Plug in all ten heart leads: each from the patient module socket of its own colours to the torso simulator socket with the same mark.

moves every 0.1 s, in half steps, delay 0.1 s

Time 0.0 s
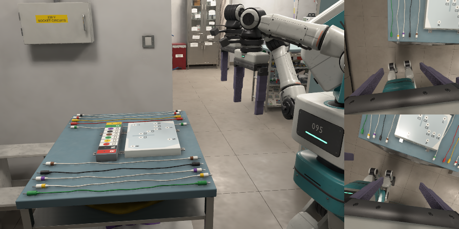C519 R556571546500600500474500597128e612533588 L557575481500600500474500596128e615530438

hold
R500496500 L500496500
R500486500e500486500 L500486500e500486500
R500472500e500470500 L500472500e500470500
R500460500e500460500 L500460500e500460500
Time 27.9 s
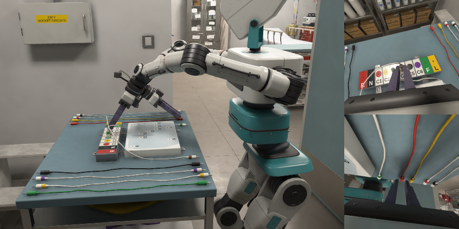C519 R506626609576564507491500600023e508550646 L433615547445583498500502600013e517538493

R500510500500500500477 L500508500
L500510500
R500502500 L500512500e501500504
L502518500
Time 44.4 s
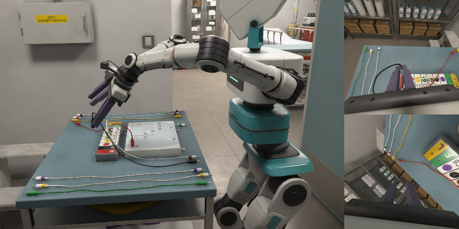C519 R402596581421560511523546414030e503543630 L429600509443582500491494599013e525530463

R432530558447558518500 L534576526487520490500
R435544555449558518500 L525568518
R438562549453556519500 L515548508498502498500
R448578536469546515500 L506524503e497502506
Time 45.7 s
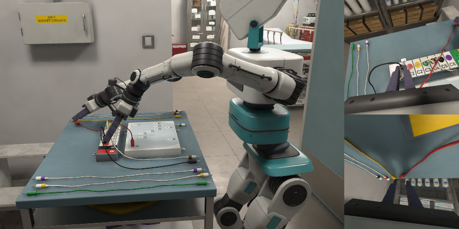C519 R381622598423556532461500408030e499569609 L435615514447585500500500600013e523534465

hold
hold
hold
R498510498 L500502500
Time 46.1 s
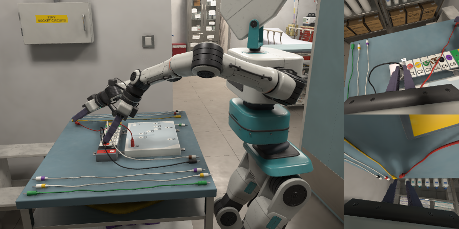C519 R381622598423556532461500408030e499569609 L435615513447585500500500600013e523534465

R496518497 L500504500498500500500
R496522497 L500508500
R498520500 L500510502
R500516500 L500510502
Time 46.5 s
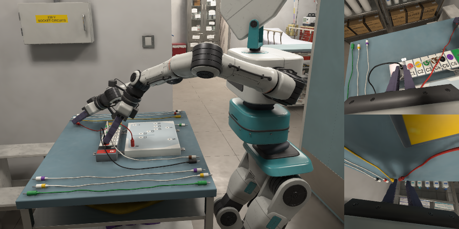C519 R381626598424556532461500408030e499572606 L435617513447585499500501600013e523535465

R500508498500500500469 L500512500
R500504500 L502518500
R500504500 L502526498
L504532499
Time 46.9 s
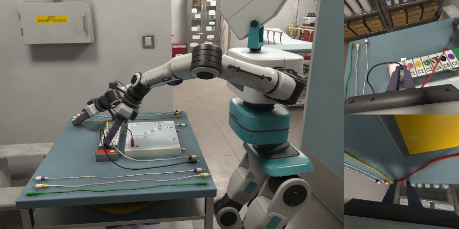C519 R381627598423556532461500408030e499573605 L435619514446584499500501600013e522536465

L504534499
L504534499
L504522499
L504512499
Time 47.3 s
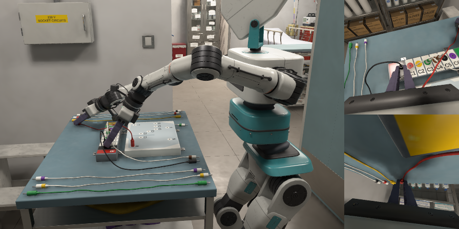C519 R381627598423556532461500408013e499573605 L435620514445584499500501600013e522536465

L500500498
L500498500
hold
hold
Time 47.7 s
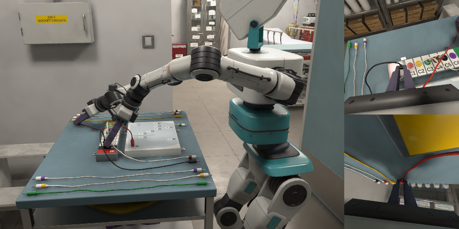C519 R381627598423555532461500408013e499573605 L435620514447585499500501600013e522537465

L500500500500500500510
hold
hold
hold
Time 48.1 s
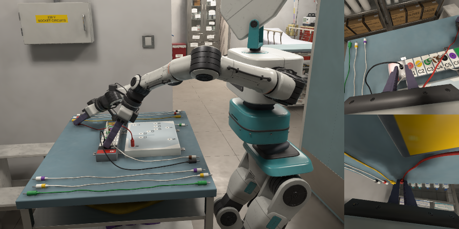C519 R381627598423555532461500408013e499573605 L435620513447585499500501600023e522537465

hold
R500498500 L500498500
R500478500498496500500 L506476499
R502452498500490498500 L514450500
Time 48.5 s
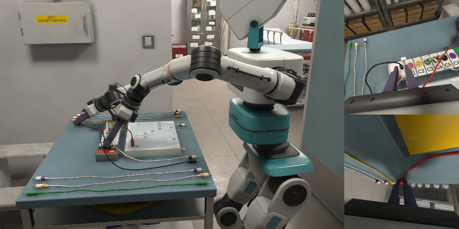C519 R381626598423556531462500407013e499571608 L436618513447585499500501600023e523535465

R507426491513474494500 L522420499
R515416480526456490500 L533402499500502500500e533444483
R523424467539446484500 L554400490497502493500
R531440456549440481500 L576410481492500485500
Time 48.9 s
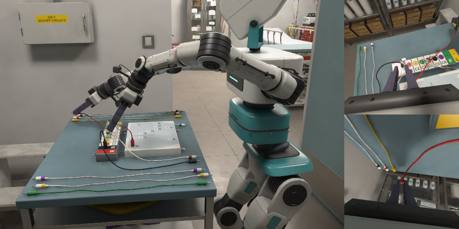C519 R384609594420557519491520402013e499558622 L444598513448586499501502600023e530524460

R534456449553440482500 L598442469488500472500
R535464445553440484500 L614476459486500459500
R536470441555438486500e506454501 L620502456488498449500
R536474439557438487500 L623518454491498442500
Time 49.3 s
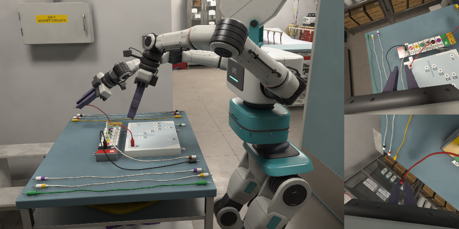C519 R392601581421561506538556426013e501548626 L467590505473596491503510599023e537518456

R536474439556440489500 L623530454494498434500e495514493
R536474437554438490500 L623536454495496428500e484524498
R536478437554438492500 L618540456500494423500e472542496
R537480435554436494500 L614542457506492420500e469558489
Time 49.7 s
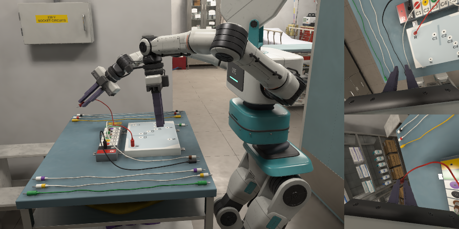C519 R400595568425566497565573480013e503540623 L494597495524596489506510599023e534524453

R539484431553436496500 L605542460510492423500e472566485
R539488431553436498500 L593538464511492433500e478564482
R539494431553434498500 L571528475507496455500
R539496431551434500500 L547520483503500478500
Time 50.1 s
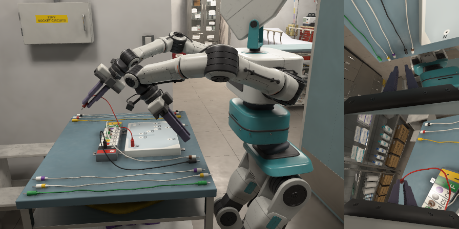C519 R409592552430571489561567542013e503536617 L514605487567575498503500600023e530536449

R539502429549434500500 L526510492499502492500
R539508429549434500500
R539512429548432501500
R540514427548430503500
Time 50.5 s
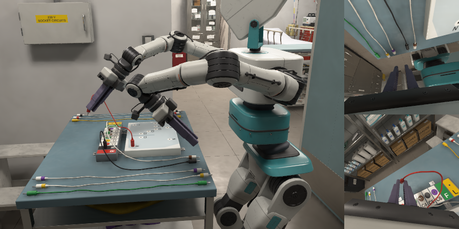C519 R418594536437576482526542587013e503536609 L517606486569572497504500600023e531537448

R540516427546430505500
R542518428544432505500
R544526424540434504500
R545538422534440503500
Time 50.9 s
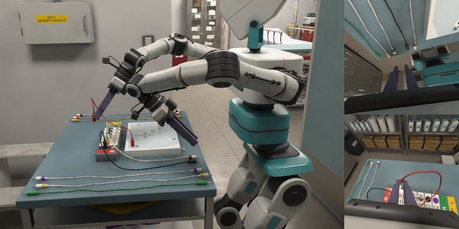C519 R427598520446581478476510596013e503538598 L517606486569572497504500600023e531537448

R541554430522460503500
R536566441508482501500
R522560461
R513544480
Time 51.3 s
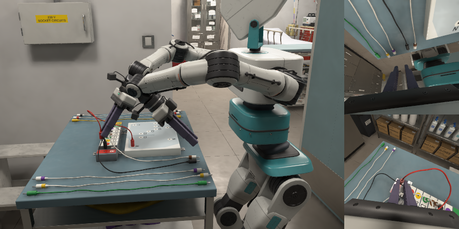C519 R434610507449582476458500591013e504544589 L517606486569572497504500600023e531537448

R507526493500500498500
hold
hold
hold
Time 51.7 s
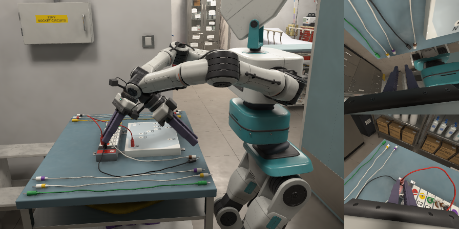C519 R435612506448582476458499591013e504545588 L517606486569572497504500600023e531537448

hold
hold
R502488498
R505464497
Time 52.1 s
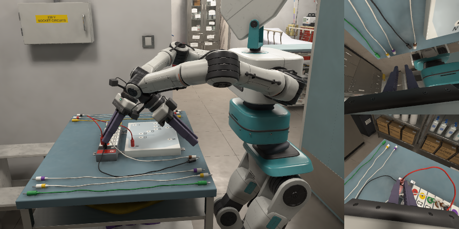C519 R435611506449582477458499591013e504545588 L517606486569572497504500600023e531537448

R516446499
R528444500
R536486502e504470511 L500500500
R532540501
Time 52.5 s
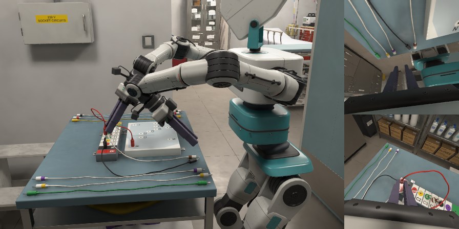C519 R441603506449583476458500591013e505538590 L517606486569572497504500600023e531537448

R508568499
R486568500
R469544501
R465518501
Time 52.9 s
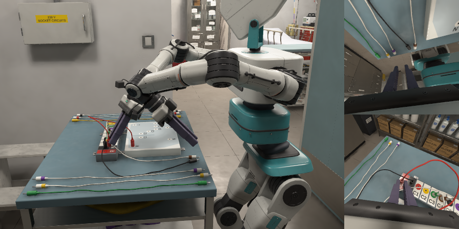C519 R439616506449583476458500591013e504545589 L517606486569572497504500600023e531537448

R478502501
hold
hold
R498502502
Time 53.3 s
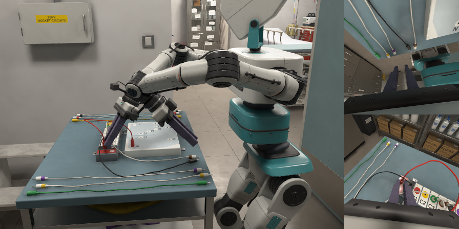C519 R436616506449583476458501591013e504546588 L517606486569572497504500600023e531537448

hold
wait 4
R496496501501500504500
R493492503501500508500
hold
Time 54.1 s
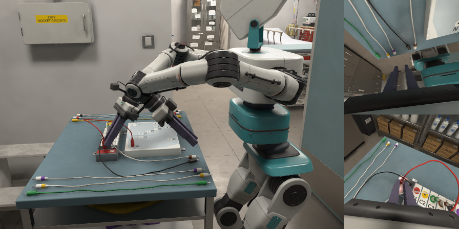C519 R436616506448582477458499591013e504545588 L517606486569572497504500600023e531537448

hold
hold
R500498498
hold
hold
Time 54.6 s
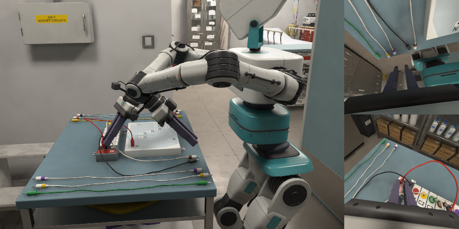C519 R436615506446581476458499591013e504545588 L517606486569572497504500600023e531537448

R500496500
hold
hold
hold
hold
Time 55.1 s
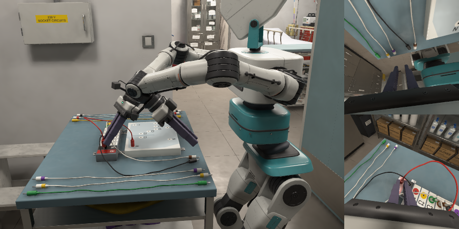C519 R436615506446581476458499591013e504545588 L517606486569572497504500600023e531537448

hold
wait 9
R500500500500500502500
hold
hold
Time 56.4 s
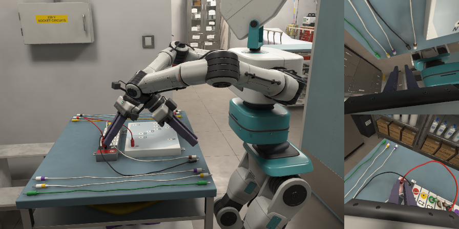C519 R436615506446581476458499591013e504545589 L517606486569572497504500600023e531537448

hold
hold
hold
R498502500
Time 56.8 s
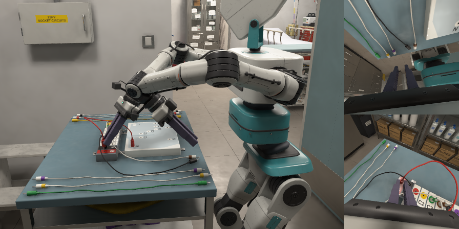C519 R436615506446581476458499591013e504545589 L517606486569572497504500600023e531537448

R498504500498500500500
R500508498
R500510500
R500512500
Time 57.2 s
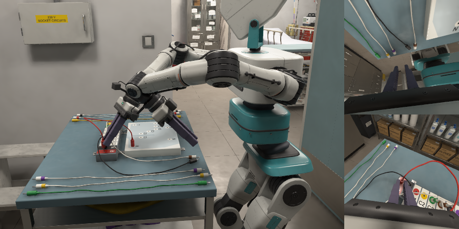C519 R436616506446580475458500591013e503546589 L517606486569572497504500600023e531537448

R502512502
R502520502
R502526500
R504532501
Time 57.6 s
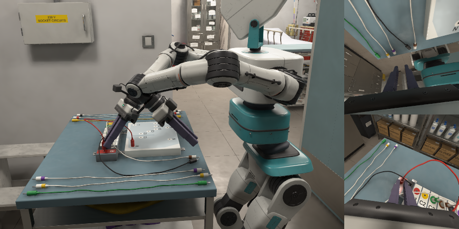C519 R436618506445580475458499591013e503546589 L517606486569572497504500600023e531537448

R504534501
R504532501
R504522501
R502510500
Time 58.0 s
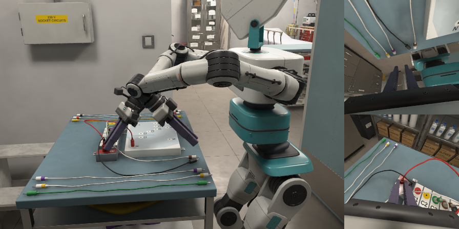C519 R436620506444579475458499591013e503547589 L517606486569572497504500600023e531537448

R500498500
R500496500
hold
hold
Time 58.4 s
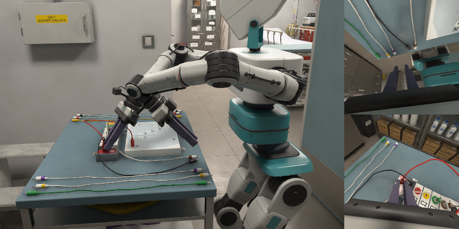C519 R436620506446581475458499591013e503547589 L517606486569572497504500600023e531537448

R500498500500500500510
R500500500
hold
hold
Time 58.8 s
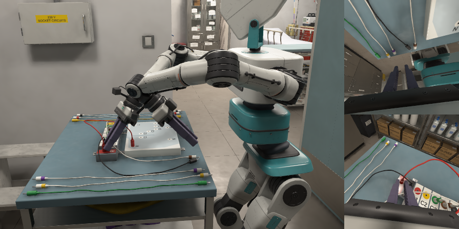C519 R435620506446581475458500591023e503547588 L517606486569572497504500600023e531537448

hold
R502496500
R506476503
R511450506
R518422517498500500500
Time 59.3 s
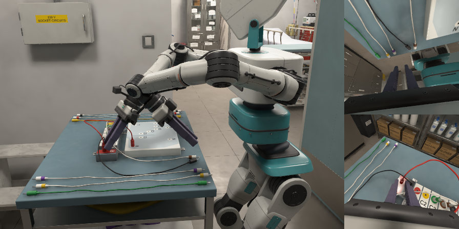C519 R436616506446581475458500591023e503544590 L517606486569572497504500600023e531537448

R520402529494500501500
R513392545480512501500
R504398553464528498500
R482428566455544493500e511464587
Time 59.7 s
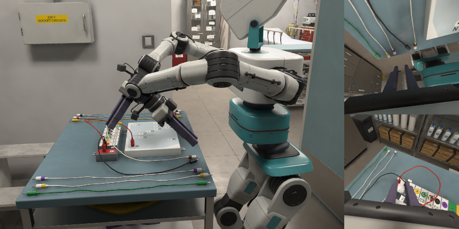C519 R440595514444577470464510593023e505531606 L517606486569572497504500600023e531537448

R462460575449554488500
R451486577448560484500
R447502579449562480500 L499500504
R445508582449560480500 L495504517500498498500
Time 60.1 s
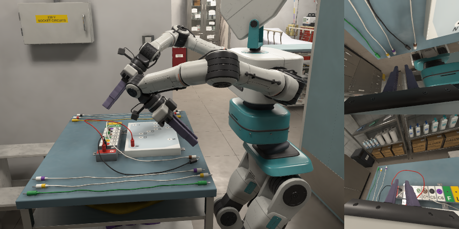C519 R431587530437570467506547588023e506531622 L517606486569572497504500600023e531537448

R444508584448560482500 L490508537501498496500
R446510585448560484500 L485518558501498492500
R446512585448560484500 L485530569502498490500e458526558
R446512585446558483500 L495548558499498492500
